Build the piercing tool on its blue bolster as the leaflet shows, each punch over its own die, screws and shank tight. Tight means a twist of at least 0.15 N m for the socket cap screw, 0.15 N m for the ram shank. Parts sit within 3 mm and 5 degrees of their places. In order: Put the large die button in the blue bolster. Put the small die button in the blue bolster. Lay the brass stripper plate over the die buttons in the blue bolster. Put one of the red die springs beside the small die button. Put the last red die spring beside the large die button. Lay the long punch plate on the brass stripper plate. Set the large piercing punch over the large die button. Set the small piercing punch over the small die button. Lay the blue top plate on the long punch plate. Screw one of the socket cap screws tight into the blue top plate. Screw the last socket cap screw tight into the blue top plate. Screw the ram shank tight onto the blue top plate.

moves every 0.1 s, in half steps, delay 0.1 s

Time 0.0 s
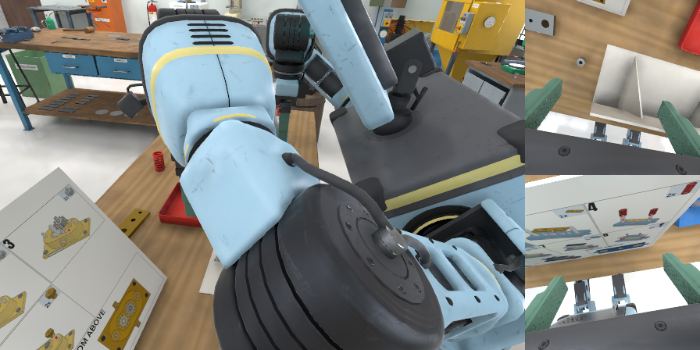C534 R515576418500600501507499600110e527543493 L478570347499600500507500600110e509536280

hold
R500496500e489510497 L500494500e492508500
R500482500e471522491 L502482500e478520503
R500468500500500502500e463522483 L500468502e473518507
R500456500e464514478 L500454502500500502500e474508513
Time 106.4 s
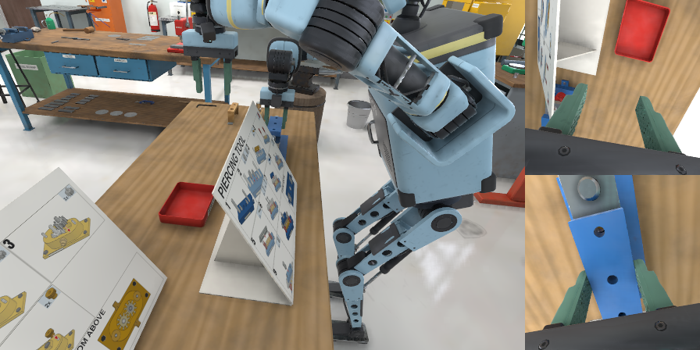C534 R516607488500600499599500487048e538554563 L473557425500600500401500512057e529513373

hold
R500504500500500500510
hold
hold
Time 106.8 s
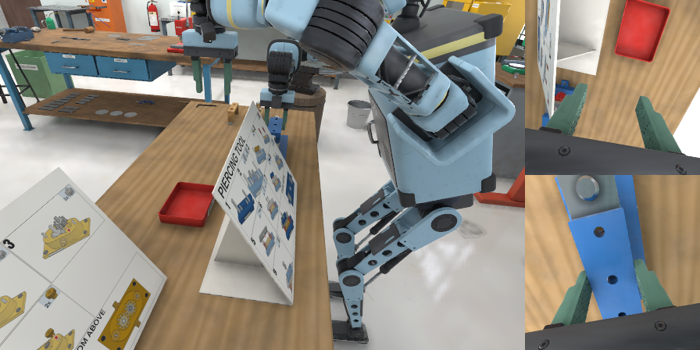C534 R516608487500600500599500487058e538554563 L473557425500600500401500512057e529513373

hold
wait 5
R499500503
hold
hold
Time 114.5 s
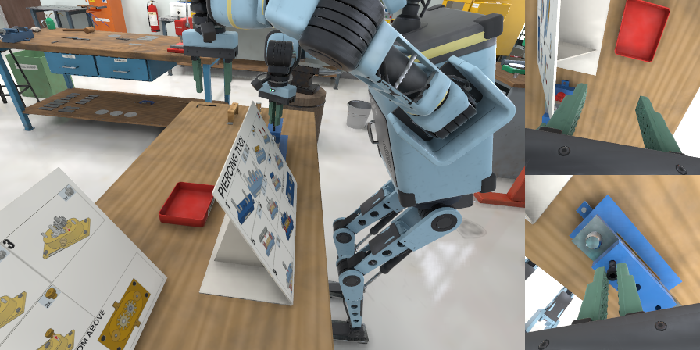C534 R514598475500600500420500560012e533550552 L473557424500600500401500512057e529513373

hold
hold
hold
R500506500
R500512500
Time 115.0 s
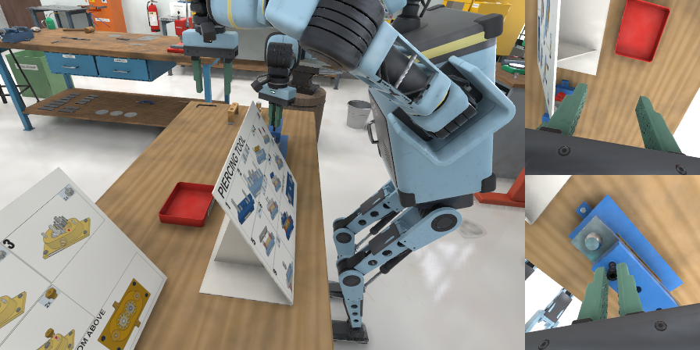C534 R514599475500600500420500560012e533550552 L473556424500600500401500512057e529513373

R500516500
R500516500
R500510500
hold
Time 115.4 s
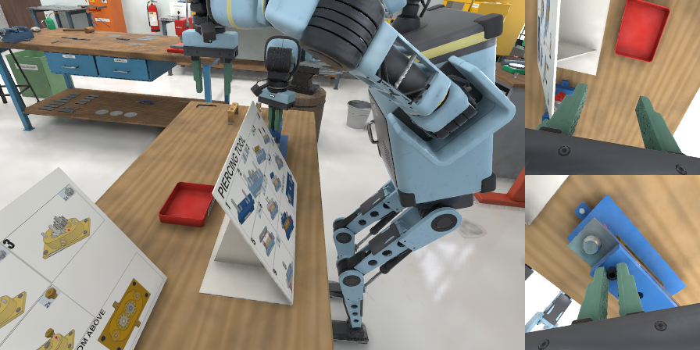C534 R514602475500600499420500560012e533552552 L473557424500600500401500512057e529513373

hold
R500504500502544499500
R500504500502588499500
R500504500500602500500
R501502502499606498500e501496502
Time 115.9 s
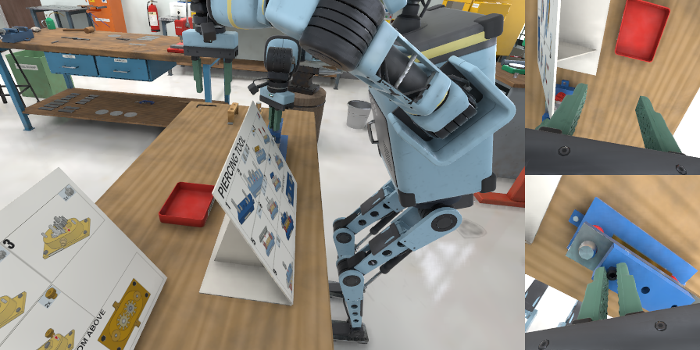C534 R514602475500600500443500582012e533552551 L473557425500600500401500512057e529513373

R501502502499606498500
R500502500500604500500
R500502500500606500500
R500502500500604500500
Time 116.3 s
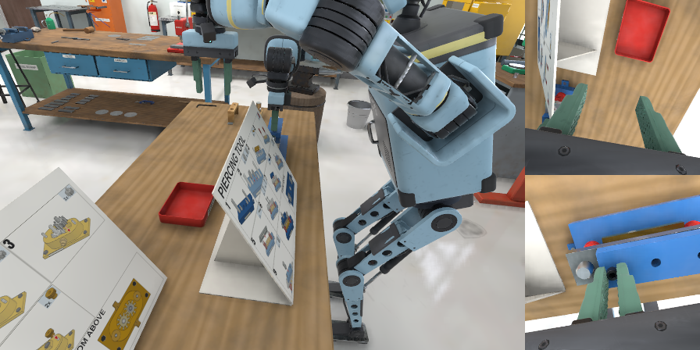C534 R514602475500600500529500596012e533552551 L473557424500600500401500512057e529513373

R501502502500604500500
R501502502500604500500
R501502502499606498500e501494502
R501502502499606498500
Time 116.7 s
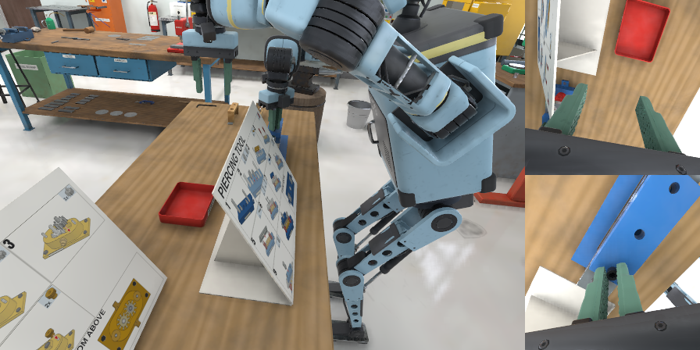C534 R514603475500600500583500556012e533552551 L473557424500600500401500512057e529513373

R501502502500604500500
R501502502500604500500
R501500502500606500500
R501500502501604498500
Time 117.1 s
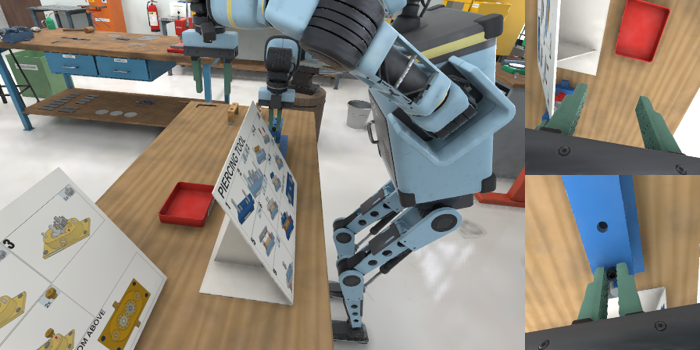C534 R514603475500600500598500479012e533551552 L473557424500600500401500512057e529513373

R501500502501604498500
R501500502500604500500e500492500
R501500502500604500500
R501500502500604500500
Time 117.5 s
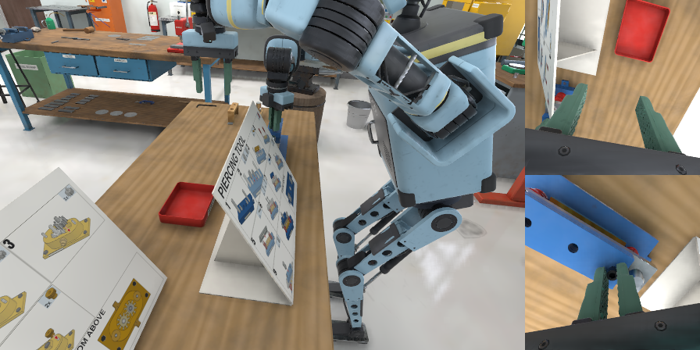C534 R514603475500600499545500411012e533550552 L473557424500600500401500512057e529513373

R501500502502604499500
R501500502501604497500
R501500502499604498500
R501500502500606500500e500490500
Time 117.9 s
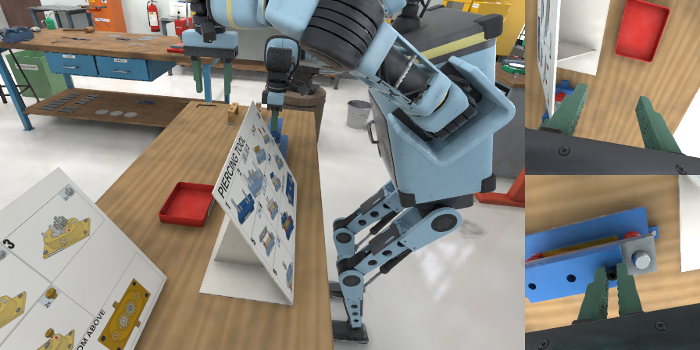C534 R514603475500600500469500405012e533551552 L473557424500600500401500512057e529513373

R500498500500606500500
R500498500500606500500
R500498500499604498500
R501498502499598498500
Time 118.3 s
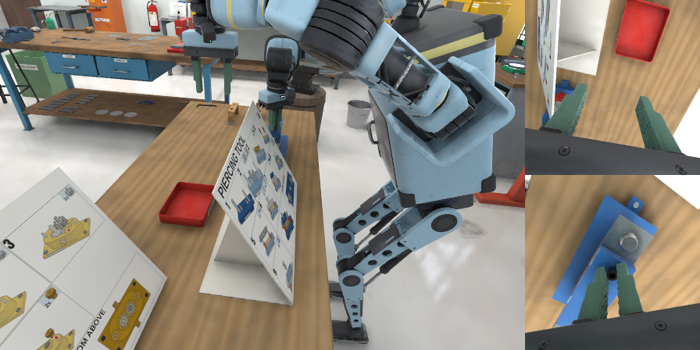C534 R514603475500600500415500448012e533549552 L473557424500600500401500512057e529513373

R501498502500562500500
L500500500
hold
hold
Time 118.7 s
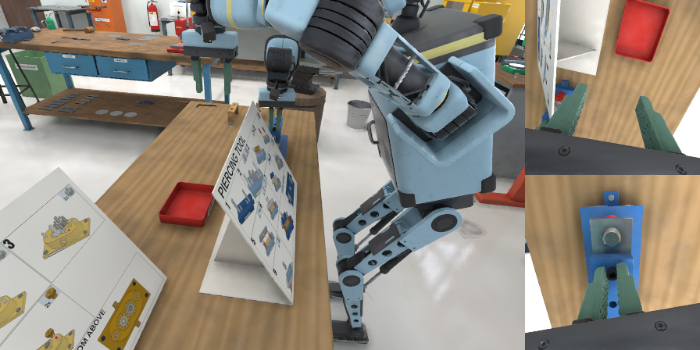C534 R514603475500600499400500492012e533549552 L473556424500600500401500512057e529513373

R500498500502500499510
R500498500502500499508
hold
hold
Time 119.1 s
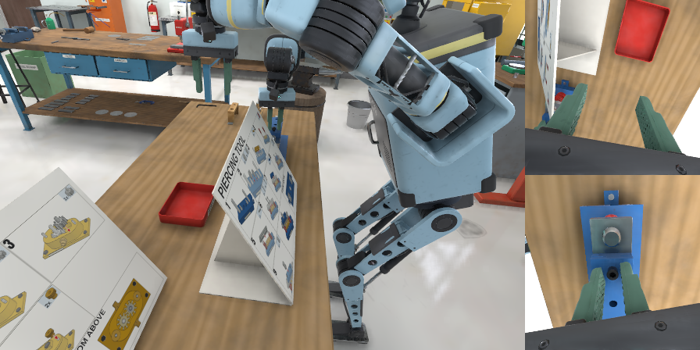C534 R514602475500600500400500492020e533549551 L473556424500600500401500512057e529513373

R500500500500474500500
R500500500500430500500
R500500500500400500500
R500500500500392500500
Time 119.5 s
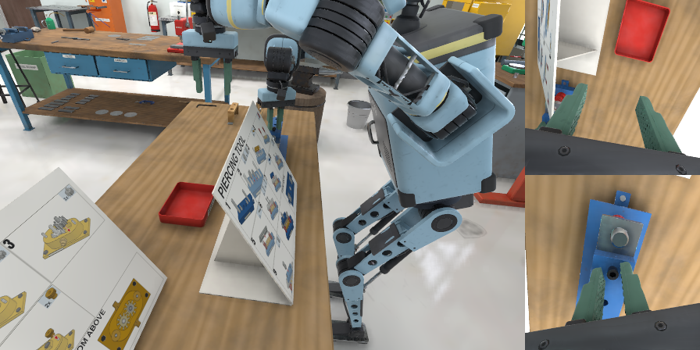C534 R514602475500600500409500459020e533549551 L473557424500600500401500512057e529513373

R500502500500390500500e501498502
R500502500500388500500
R500500500500388500500
R500500500498390501500
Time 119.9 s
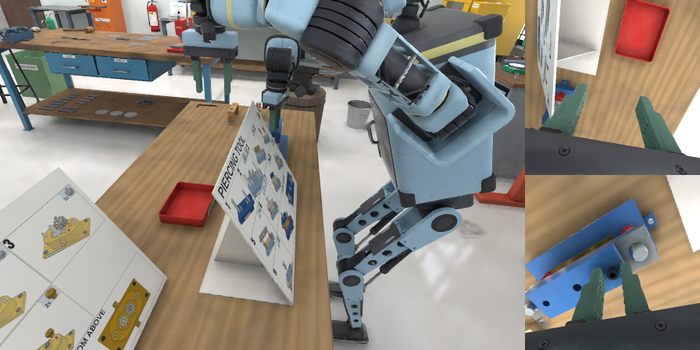C534 R514603475500600500470500405020e533550551 L473556424500600500401500512057e529513373

R501500502498392501500
R501500502501390502500
R500500500501390502500
R501500497500390500500
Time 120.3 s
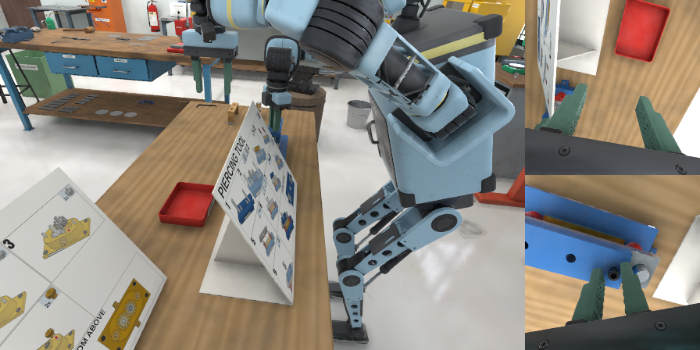C534 R514603475500600500559500419020e533551552 L473556424500600500401500512057e529513373

R499500498500392500500
R500500500500390500500e500496500
R500500500500390500500
R500498500500390500500
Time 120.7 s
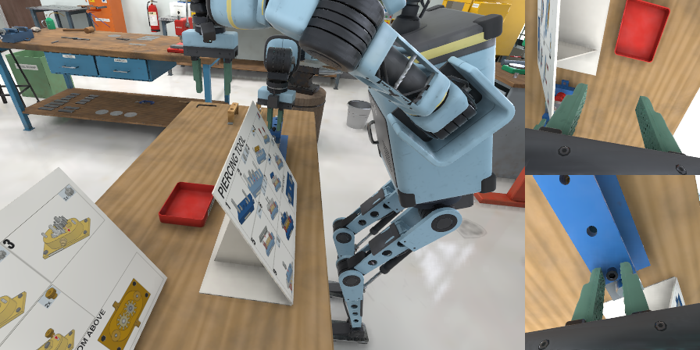C534 R514603475500600500598500478020e533551551 L473557424500600500401500512057e529513373

R500500500500390500500
R500500500498390501500
R500500500498390501500
R500500500500390500500
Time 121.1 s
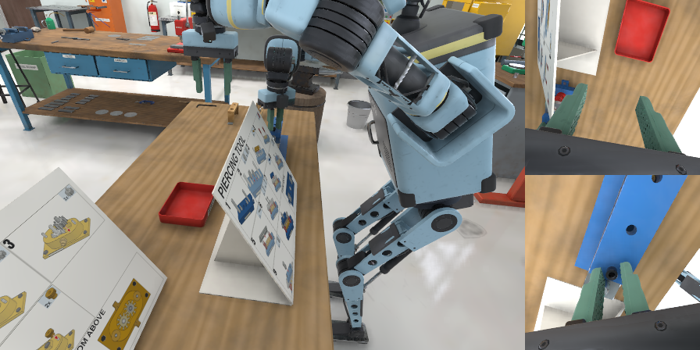C534 R514602475500600500582500558020e533552552 L473557424500600500401500512057e529513373

R500502500501390502500
R500500500501390502500
R501500502500390500500e500494500
R500500500500392500500
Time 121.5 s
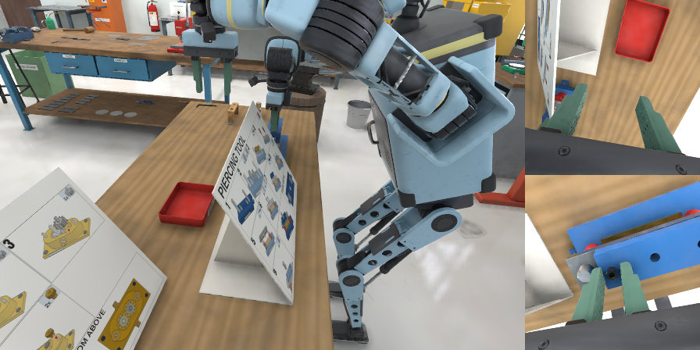C534 R515602475500600500501500600020e533552552 L473557424500600500401500512057e529513373

R498500501500392500500
R500500500500390500500
R500500500501390502500
R500500500501390502500
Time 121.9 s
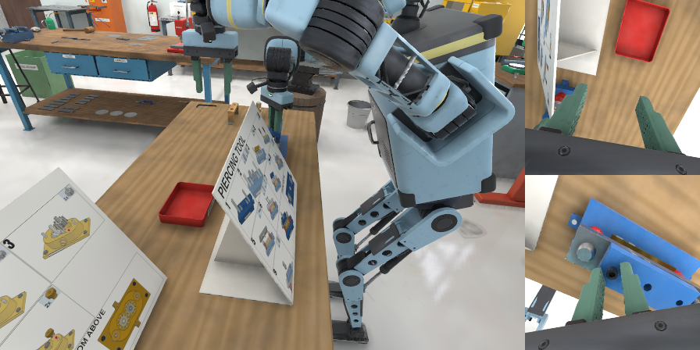C534 R514602475500600500435501576020e533552552 L473557424500600500401500512057e529513373

R500500500500414500500
R500500500500460500500
R500500500
hold
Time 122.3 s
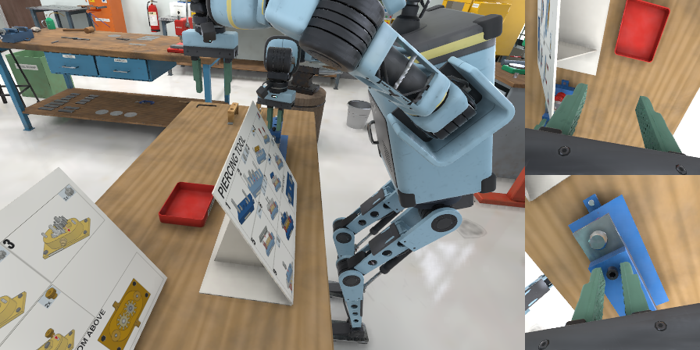C534 R514602475500600500407500536020e533553552 L473556424500600500401500512057e529513373

R500500500500500500480
hold
hold
hold
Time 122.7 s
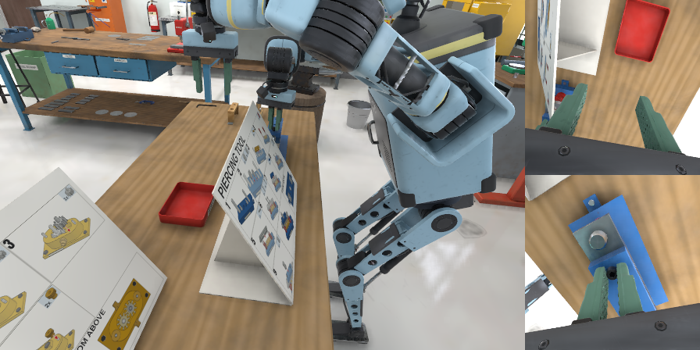C534 R514602475500600500407500536012e533553552 L473556424500600500401500512057e529513373

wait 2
R500500500500546500500
R500500500500592500500
R500500500500608500500e499492498
R500500500499610498500
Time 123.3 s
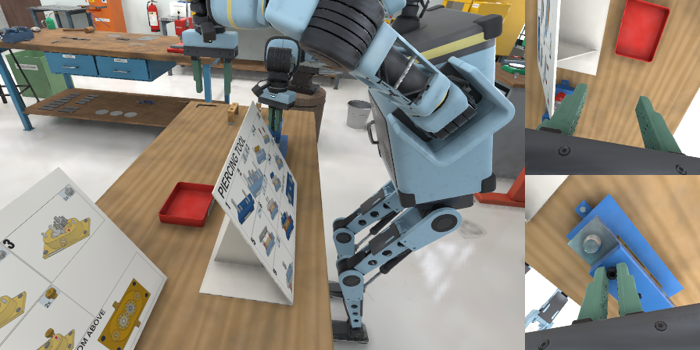C534 R514603475500600500424500565012e533553552 L473556424500600500401500512057e529513373

R500500500499612498500
R500500500500610500500
R500500500500610500500
R500500500500610500500
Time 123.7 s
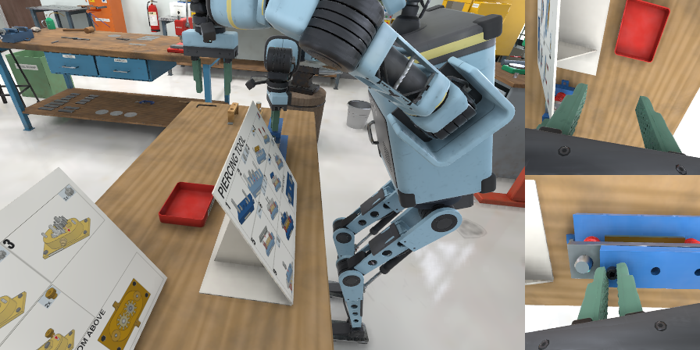C534 R514603475500600500497500600012e533552552 L473557424500600500401500512057e529513373

R500500500499610498500
R501500502499610498500e501494502
R501500502500608500500
R501500502500610500500
